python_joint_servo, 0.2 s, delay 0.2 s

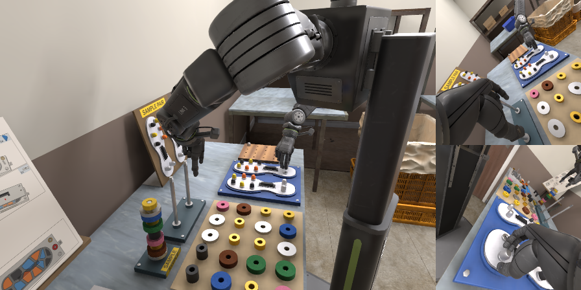R joints 36 60 -96 115 68 -28 -49, 239 -145 43, 1 0 -100, -13 99 0, 27, tips 12 19 104, 20 59 105, 5 59 105, -8 34 56, -18 33 49. L joints 72 113 -106 133 108 -36 -59, 263 341 238, 0 0 -100, -54 84 0, 38, tips 13 -5 104, 12 -73 105, 5 -36 63, -9 -33 55, -18 -33 50. Torso joints 876. Base. Camera -195 779 572, 61 -69 -40, -76 -65 -3
right.servo_j([0.636, 1.045, -1.681, 2.006, 1.190, -0.492, -0.849])
right.gripper.move(0.027)
right.move_thumb(0.012, 0.019, 0.104)
right.move_index(0.020, 0.059, 0.105)
right.move_middle(0.005, 0.059, 0.105)
right.move_ring(-0.008, 0.034, 0.056)
right.move_little(-0.018, 0.033, 0.049)
left.servo_j([1.264, 1.978, -1.843, 2.320, 1.886, -0.626, -1.028])
left.gripper.move(0.038)
left.move_thumb(0.013, -0.005, 0.104)
left.move_index(0.012, -0.073, 0.105)
left.move_middle(0.005, -0.036, 0.063)
left.move_ring(-0.009, -0.033, 0.055)
left.move_little(-0.018, -0.033, 0.050)
torso.move(0.876)
base.move(0.000, 0.000, 0.000)

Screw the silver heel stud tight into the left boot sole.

right.servo_j([0.851, 0.834, -1.795, 1.849, 1.569, -0.965, -1.666])
right.move_index(0.019, 0.060, 0.105)
right.move_ring(-0.008, 0.034, 0.055)
right.move_little(-0.017, 0.033, 0.050)
left.servo_j([1.265, 1.977, -1.843, 2.319, 1.888, -0.627, -1.030])
left.gripper.move(0.037)
left.move_thumb(0.012, -0.004, 0.104)
left.move_index(0.012, -0.074, 0.105)
